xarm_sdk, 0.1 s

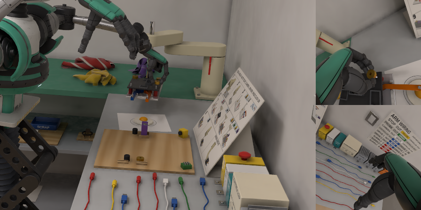R 393 -472 456, 0 0 -100, 100 0 0, 96, tips 15 -12 123, 21 106 124, 4 106 125, -13 107 122, -28 104 102. L 468 428 151, 0 0 -100, -92 -39 0, 17, tips 16 -30 124, 24 -63 125, 6 -61 125, -10 -43 56, -22 -42 51. Base. Camera 566 -1638 713, -4 95 -31, 99 7 8
right.set_servo_cartesian([393.1, -472.1, 455.8, 179.8, 0.0, 90.0])
right.set_gripper_position(850)
right.move_thumb(15.0, -12.0, 123.1)
right.move_index(21.1, 105.7, 124.2)
right.move_middle(4.0, 106.2, 125.3)
right.move_ring(-12.5, 106.7, 121.6)
right.move_little(-28.2, 104.4, 102.2)
left.set_servo_cartesian([467.8, 427.8, 151.2, 180.0, 0.2, -66.9])
left.set_gripper_position(152)
left.move_thumb(15.7, -29.9, 123.7)
left.move_index(24.2, -63.0, 125.3)
left.move_middle(6.4, -61.2, 125.3)
left.move_ring(-9.9, -43.4, 55.6)
left.move_little(-21.8, -41.6, 50.8)
base.move(0.0, 0.0, 0.0)

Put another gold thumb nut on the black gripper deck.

right.set_servo_cartesian([393.3, -472.1, 455.7, 179.8, 0.0, 90.0])
right.move_thumb(14.9, -11.9, 123.1)
right.move_index(21.1, 105.6, 124.3)
right.move_middle(3.9, 106.2, 125.3)
right.move_ring(-12.6, 106.7, 121.6)
right.move_little(-28.2, 104.3, 102.2)
left.set_servo_cartesian([467.3, 427.2, 150.9, 180.4, 0.4, -66.9])
left.set_gripper_position(18)
left.move_thumb(17.1, -37.3, 121.6)
left.move_index(22.9, -56.7, 123.4)
left.move_middle(6.4, -59.6, 124.8)
left.move_ring(-10.1, -43.7, 55.4)
left.move_little(-21.4, -41.6, 50.8)
base.move(0.0, 0.1, 0.0)
